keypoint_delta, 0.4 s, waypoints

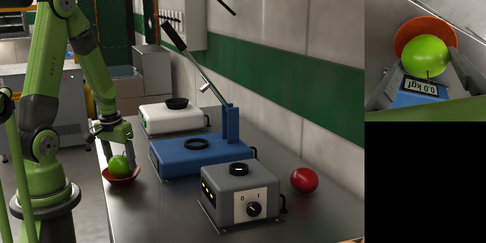R -206 487 1104, 9 99 14, -84 0 55, 79. Camera 544, -1 31 95, 100 4 0

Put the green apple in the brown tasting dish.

R497510498510501497492500506
